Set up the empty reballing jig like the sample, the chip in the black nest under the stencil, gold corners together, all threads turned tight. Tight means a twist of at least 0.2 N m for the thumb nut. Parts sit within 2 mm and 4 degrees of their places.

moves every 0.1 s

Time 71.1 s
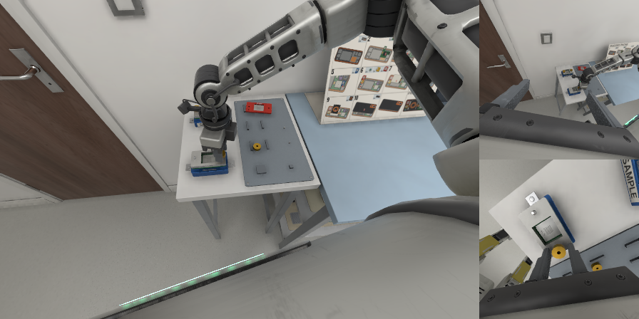C557 R487602326500600500511500599033e551513326 L423480270518558580595510471110e384501187 E483556

R500500500500441500500
R500500500500441500500
R500500500499442500500
R500500500499442500500
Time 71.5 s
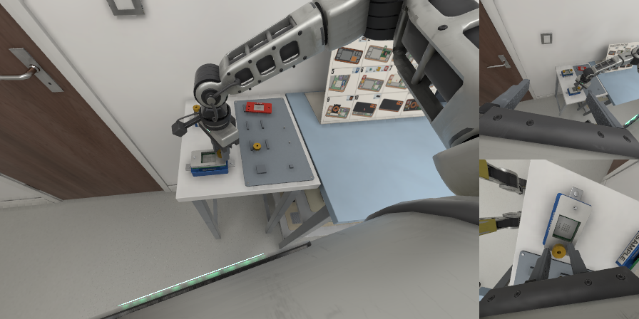C557 R487602326500600500431500572033e552514326 L423479270518558580595510471110e384501187 E483556

R500500500500442500500e500501500
R500500500500442500500
R500500500500441500500
R500500500500441500500
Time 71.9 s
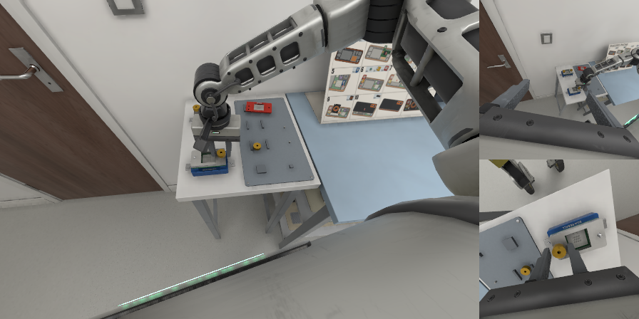C557 R488601326500600500400500493033e552515326 L423479270518558580595510471110e384500187 E483556

R500500500500442500500
R500500500500442500500e499500500
R500500500500442500500
R500500500500445500467
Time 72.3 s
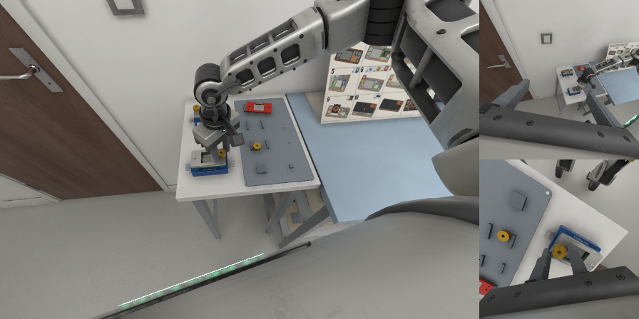C557 R487602326500600500441500419033e553516326 L423479270518558580595510471110e384500187 E483556

R500500500500466500500
R500500500500488500500
hold
R500500500500504500500
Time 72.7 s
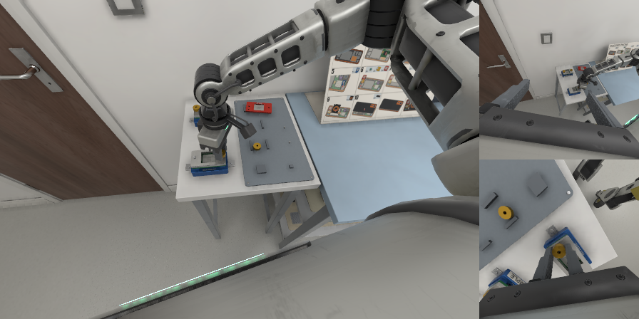C557 R487602326500600500469500405024e553517326 L423479270518558580595510471110e384500187 E483556

R501500500500524500500
R501500500500546500500
R500500500500557500500e499497500
R500500500500559500500
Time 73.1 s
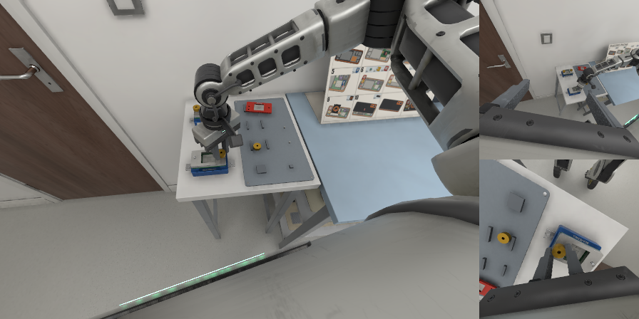C557 R487602326500600500422500437024e553517326 L423480270518558580595510471110e384501187 E483556

R500500500500558500500e496494499
R500500500500558500500
R500500500500559500500
R500500500500559500500
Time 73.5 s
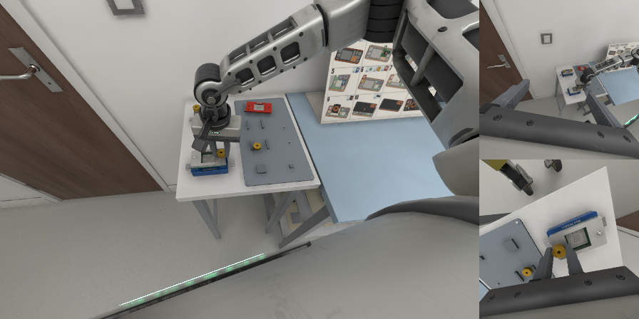C557 R487602326500600500402500519024e552515326 L423479270518558580595510471110e384500187 E483556

R500500500500559500500
R500500500500558500500e497494499
R500500500500558500500
R500500500500559500500
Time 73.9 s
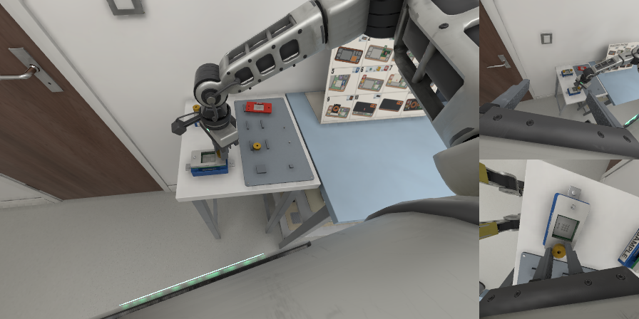C557 R488602326500600500452500588024e551513326 L423479270518558580595510471110e384500187 E483556

R499500500500559500500
R499500500500559500500
R499500500500559500500e497494499
R499500501500558500500
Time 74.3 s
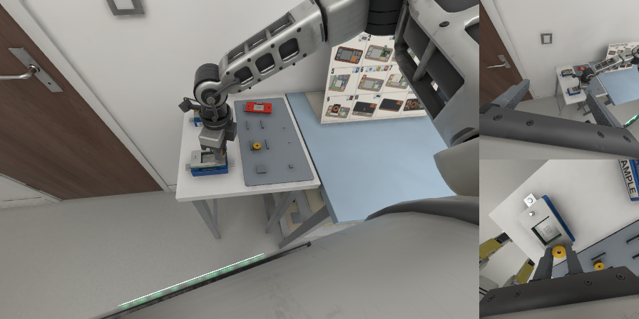C557 R487602326500600500537500593024e550512326 L423479270518558580595510471110e384500187 E483556

R499500501500558500500
R499500501500559500500
R500500501500559500500e497494499
R500500501500559500500
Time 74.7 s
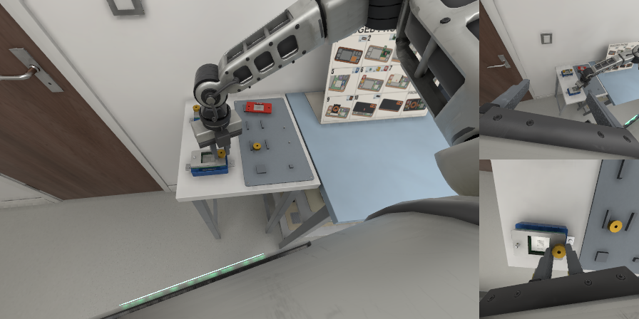C557 R487602326500600500595500531024e549510325 L423480270518558580595510471110e384501187 E483556

R500500501501559500500
R500499501501558500500
R500499501500558500500e494491497
R500499501500559500500
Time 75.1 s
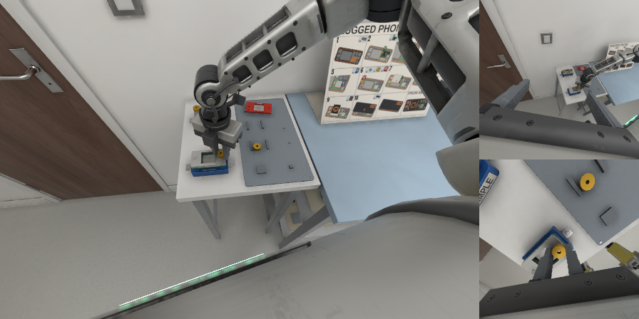C557 R487602326500600500585500447024e548507324 L423480270518558580595510471110e384501187 E483556

R500499501500559500500
R500499501500555500500
R500499501500534499500
R500499501500512499500
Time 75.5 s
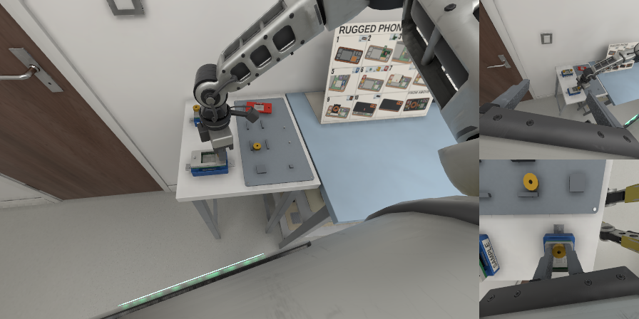C557 R487602326500600500528500404024e545504324 L423479270518558580595510471110e384500187 E483556

R500499501500502500500
hold
R500499501500496500510
R500499501500476500509
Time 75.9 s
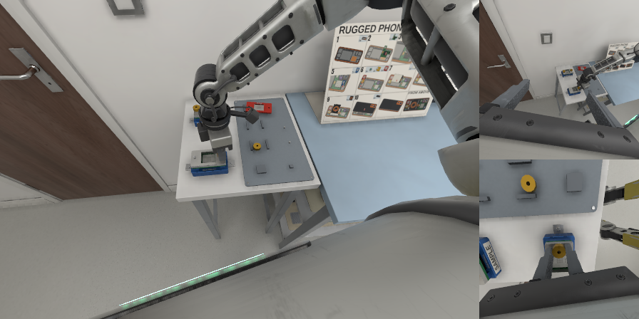C557 R487602326500600500528500404026e545504324 L423479270518558580595510471110e384500187 E483556

R500499501500455500500
R501501499500446500500
R500501499500444500500
R500500499500444500500e504506502
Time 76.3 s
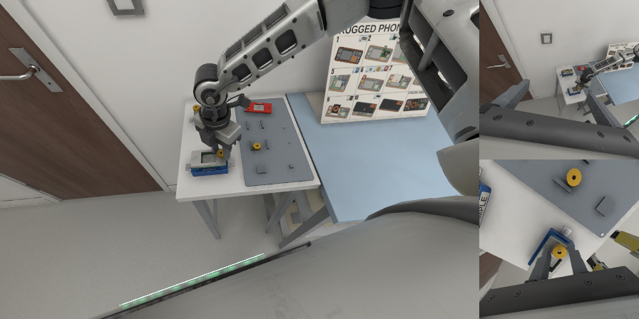C557 R487602326500600500585500448033e548507325 L423479270518558580595510471110e384500187 E483556

R500500500500444500500
R500501500500444500500
R500501500500444500500e503504501
R500500500500444500500
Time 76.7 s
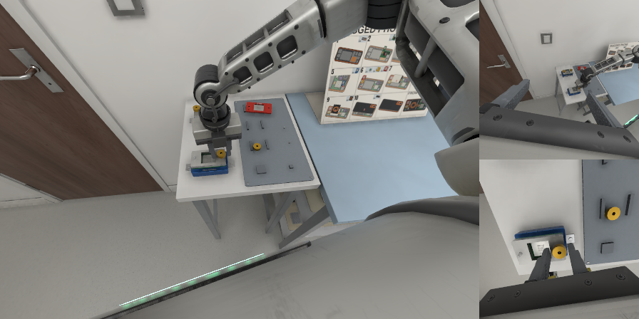C557 R487602326500600500596500529033e549510325 L423480270518558580595510471110e384501187 E483556

R500500500500443500500
R500500500500443500500
R500500500500444500500
R500500500500444500500e500501500
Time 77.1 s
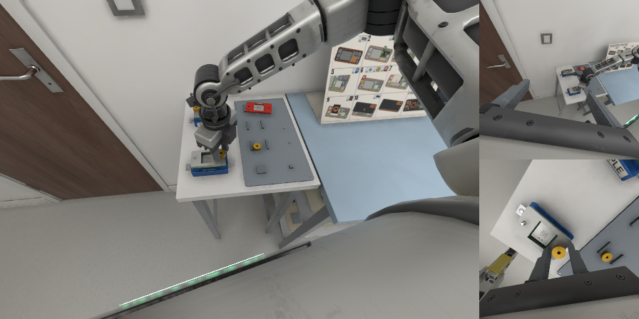C557 R487602326500600500542500591033e551513326 L423480270518558580595510471110e384501187 E483556

R500500500500444500500
R500500500500444500500
R501500500500444500500
R500500500500444500500
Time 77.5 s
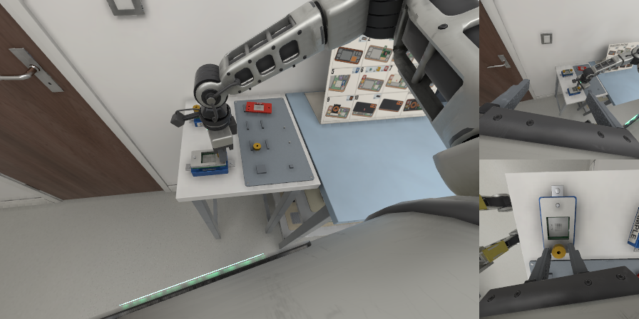C557 R488602326500600500460500592033e552513326 L423479270518558580595510471110e384501187 E483556

R500500500500444500500
R500500500500444500500e499501500
R500500500500444500500
R500500500500444500500
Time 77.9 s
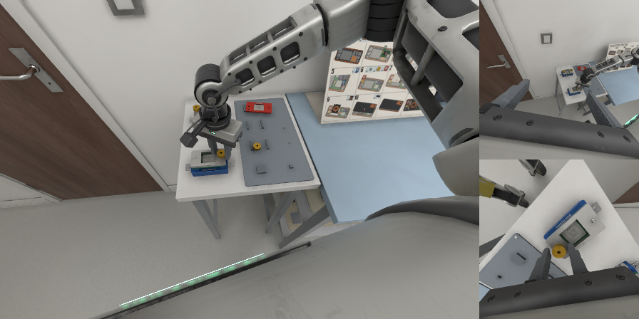C557 R487602326500600500405500532033e552514326 L423479270518558580595510471110e384500187 E483556

R500501500500444499500
R500501500500443500500
R500500500500443500500e499500500
R500500500500444500500
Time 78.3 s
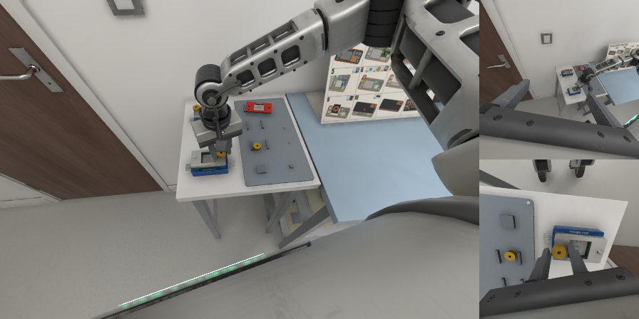C557 R488602326500600500413500450033e553516326 L423479270518558580595510471110e384500187 E483556

R500500500500448500467
R500500500500467500500
hold
hold
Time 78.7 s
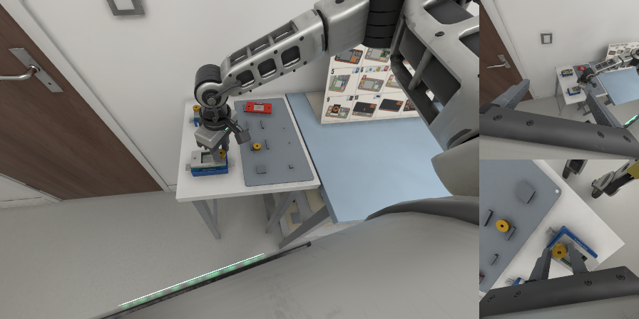C557 R487602326500600500448500415025e553517326 L423480270518558580595510471110e384501187 E483556

hold
hold
R500500500500504499500
R500500500500523500500
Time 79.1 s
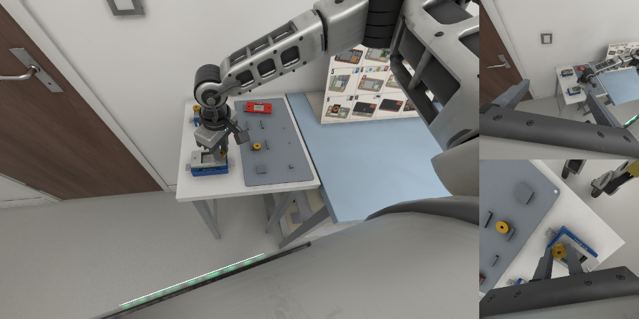C557 R487602326500600500442500418025e553517326 L423480270518558580595510471110e384501187 E483556

R500500500500544500500
R500500500500554500500e499497500
R500500500500556500500
R500500500500556500500
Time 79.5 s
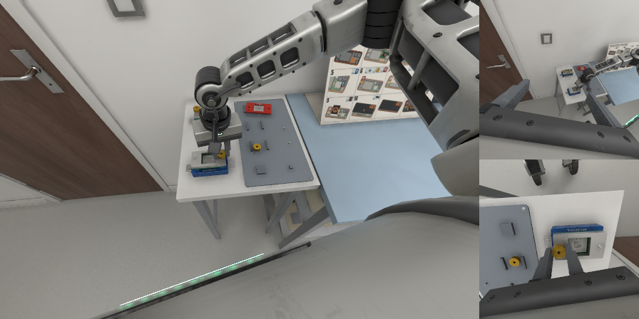C557 R487603326500600500401500484025e553517326 L423480270518558580595510471110e383501187 E483556

R500500500500556500500e497495499
R500500500500556500500
R500500500500557500500
R500500500500557500500
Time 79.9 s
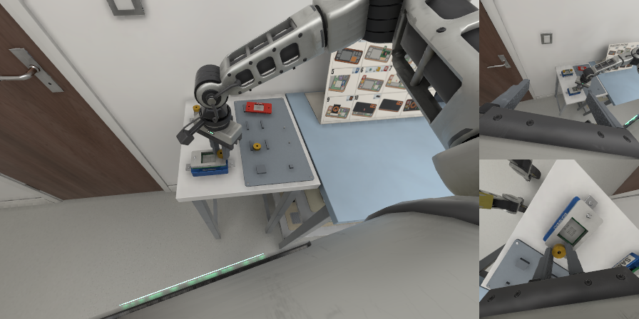C557 R488602326500600500422500563025e552515326 L423480270518558580595510471110e384501187 E483556

R500500500500556500500
R500500500500556500500e496494499
R500500500500556500500
R499500500500556500500
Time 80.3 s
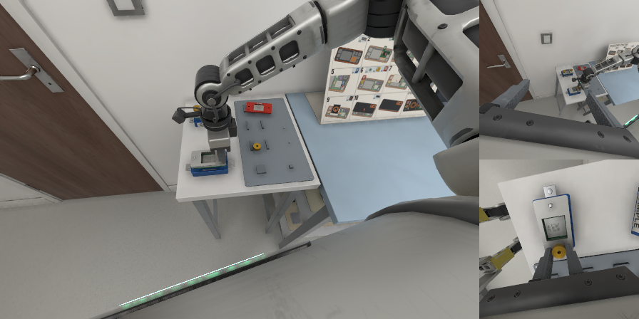C557 R488602326500600500495500600025e551513326 L423480270518558580595510471110e384501187 E483556

R499500500500556500500
R499500501500557500500
R500500501500557500500
R500500501500556500500e497494499
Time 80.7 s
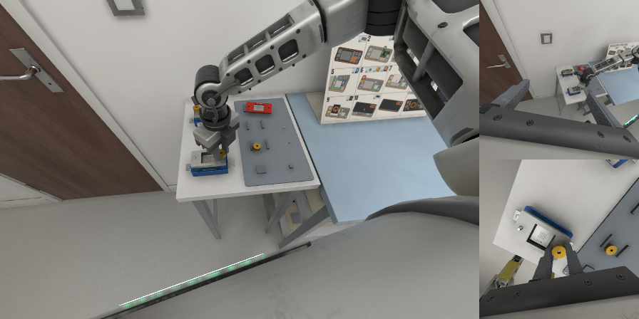C557 R488602326500600500571500570025e551512326 L423480270518558580595510471110e384501187 E483556

R500499501500556500500
R500499501500556500500
R500499501500556500500
R500499501500557500500e495492498
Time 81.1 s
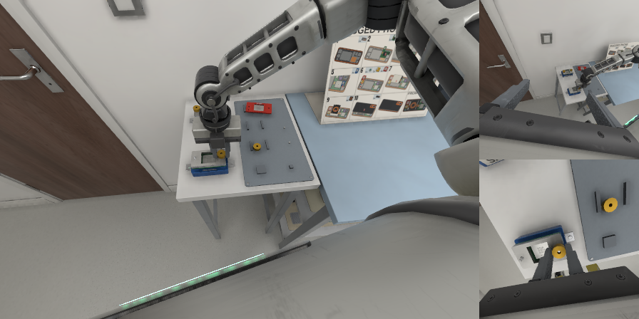C557 R487603326500600500600500494025e549510325 L423480270518558580595510471110e383501187 E483556

R500499501500557500500
R500499501500556500500
R500499501500556500500
R500499501500556500500
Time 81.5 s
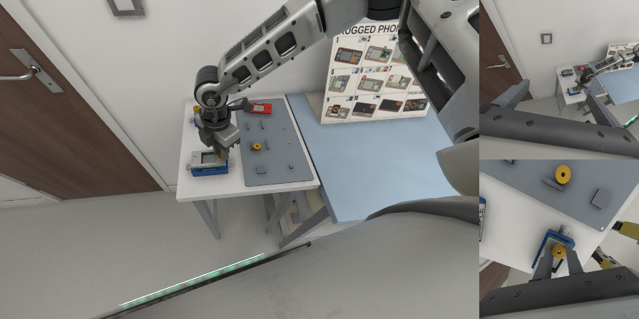C557 R487603326500600500562500421025e547507324 L423480270518558580595510471110e383501187 E483556

R500499501500553499500e494491497
R500499501500533499500
R500499501500512500500
hold
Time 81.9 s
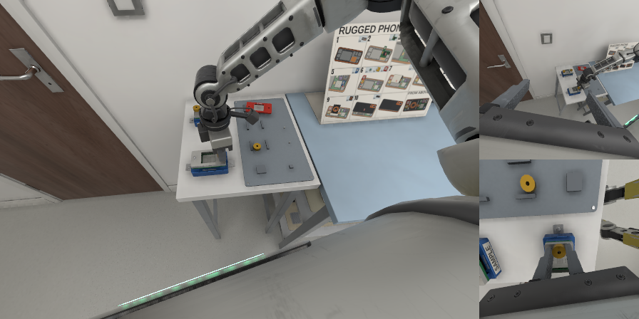C557 R487602326500600500526500403025e546505324 L423480270518558580595510471110e384501187 E483556

hold
R500499501500476500510
R500499501500452500508
R501500500500443500500
